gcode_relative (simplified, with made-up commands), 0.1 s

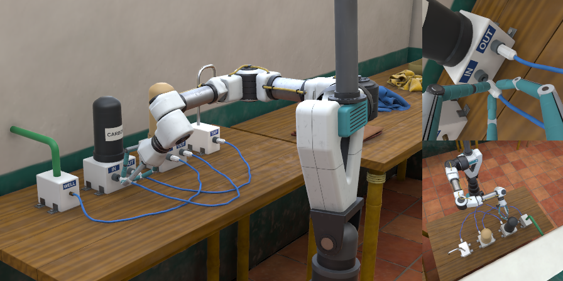R 663 39 58, 72 -10 -69, -68 8 -73, 13, tips 0 -11 198, 12 6 198, -12 6 198. Camera -509 1387 758, 51 -80 -31, -84 -54 0

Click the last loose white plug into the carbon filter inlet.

G91 G1 X2.9 Y-0.4 Z-0.3 A0.0 B0.0 C0.0 S0.0
M100 (index) 0.2 1.1 0.1
